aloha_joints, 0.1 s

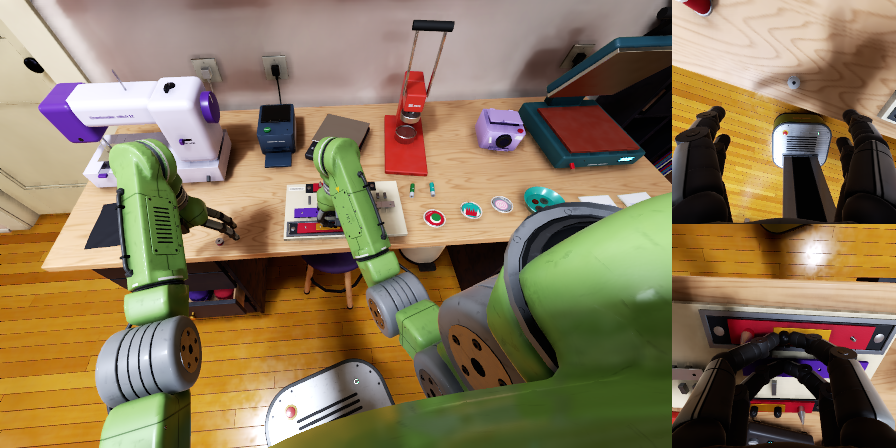R joints -2 -5 47 78 115 152 42, 512 -189 38, 10 -2 -99, 25 97 1, 7, tips 18 -11 146, 18 12 146, -18 4 143, -18 -6 144. L joints -6 -5 83 33 123 145 -141, 534 146 95, 0 0 -100, 0 -100 0, 126, tips 18 74 147, 18 -74 147, -18 -74 147, -18 74 147. Torso joints 611. Camera 98 -26 685, 51 -21 -84, -37 -93 0
[-0.113, -0.080, 1.450, 0.569, 2.139, 2.522, -2.460, 1.00, 0.018, 0.074, 0.147, 0.018, -0.074, 0.147, -0.018, -0.074, 0.147, -0.018, 0.074, 0.147, -0.031, -0.093, 0.822, 1.365, 2.013, 2.650, 0.737, 0.06, 0.018, -0.011, 0.146, 0.018, 0.012, 0.146, -0.018, 0.004, 0.143, -0.018, -0.006, 0.144, 0.611]

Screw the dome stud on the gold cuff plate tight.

[-0.113, -0.079, 1.444, 0.572, 2.143, 2.517, -2.456, 1.00, 0.018, 0.074, 0.147, 0.018, -0.074, 0.147, -0.018, -0.074, 0.147, -0.018, 0.074, 0.147, -0.043, -0.068, 0.782, 1.381, 1.899, 2.717, 1.167, 0.00, 0.018, 0.008, 0.136, 0.018, -0.015, 0.131, -0.018, -0.016, 0.132, -0.018, 0.015, 0.132, 0.612]
